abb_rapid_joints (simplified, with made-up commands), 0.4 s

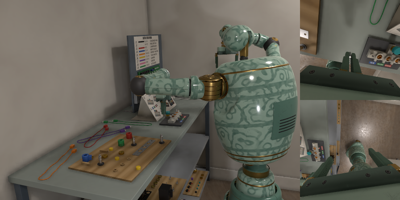R joints 140 50 -96 107 -107 134 -135, 408 -236 332, 0 0 -100, -57 -82 0, 110. L joints 105 54 -94 115 128 -108 133, 452 236 112, 0 0 -100, 60 -80 0, 7. Torso joints 286. Base. Camera -752 1056 537, 83 -51 -23, -53 -85 -6
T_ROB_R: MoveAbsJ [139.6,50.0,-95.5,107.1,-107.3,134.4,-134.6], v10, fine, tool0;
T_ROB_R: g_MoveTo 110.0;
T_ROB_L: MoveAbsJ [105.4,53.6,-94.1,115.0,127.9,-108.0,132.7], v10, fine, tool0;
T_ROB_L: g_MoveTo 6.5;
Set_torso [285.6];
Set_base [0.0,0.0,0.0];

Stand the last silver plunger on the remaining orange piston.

T_ROB_R: MoveAbsJ [139.5,50.0,-95.5,107.1,-107.2,134.4,-134.6], v10, fine, tool0;
T_ROB_L: MoveAbsJ [104.6,33.4,-94.1,97.5,127.2,-105.9,134.3], v300, fine, tool0;
T_ROB_L: g_MoveTo 0.0;
